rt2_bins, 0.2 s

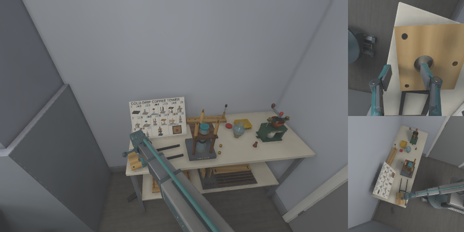R 646 296 50, 0 0 -100, 95 31 0, 59. Camera 39 160 921, 76 -9 -64, -11 -99 0

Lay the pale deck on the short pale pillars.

0 128 128 120 128 128 128 99
